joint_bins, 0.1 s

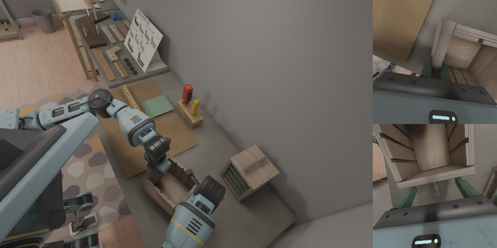R joints 134 30 -87 62 106 -99 -82, 635 -215 149, -9 18 -98, 89 45 0, 96. L joints 139 2 -96 71 105 -90 96, 548 -37 124, 1 2 -100, 46 -89 -1, 15. Torso joints 290. Base. Camera 445 -376 944, 32 52 -79, 91 -39 11

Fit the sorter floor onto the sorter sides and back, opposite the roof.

128 128 128 128 128 128 128 222 128 126 128 125 128 128 127 1 128 128 128 128
